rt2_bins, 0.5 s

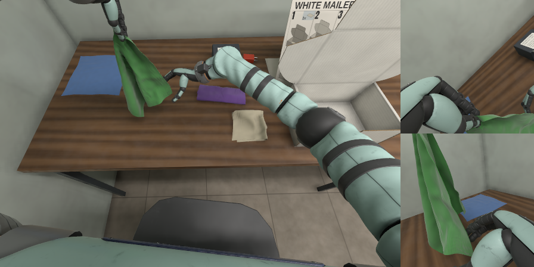R 495 153 138, -59 56 -58, 68 73 0, 52, tips 12 7 104, 17 71 105, 4 72 105. L 492 225 333, 0 0 -100, -98 -20 0, 0, tips 13 -32 104, 18 -41 105, 3 -37 105. Base. Head 6 54. Camera 131 9 565, 47 6 -88, 10 -100 -1

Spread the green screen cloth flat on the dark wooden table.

0 127 129 131 128 128 128 128 128 132 128 128 124 128 128 124 128 128 128 128 128 128 128 255 128 128 128 128 128 128 128 128 128 128 128 128 128 128
